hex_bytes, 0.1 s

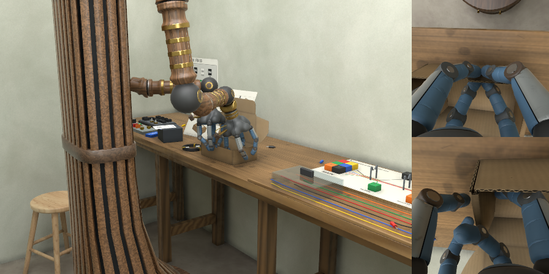R 171 548 1982, 33 94 12, 13 -17 98, 0, tips 0 -37 179, 49 -4 184, 0 -25 114, -30 -1 181. L 26 538 2046, 5 98 -18, -98 8 16, 4, tips 0 15 178, 13 2 176, 0 -8 177, -9 2 178. Base. Camera 594, 0 23 97, 100 1 0

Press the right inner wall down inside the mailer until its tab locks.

800800800800800800FFF800800800800800800800800800800800800800800800800800800FFF800800800800800800800800800800800800800800800
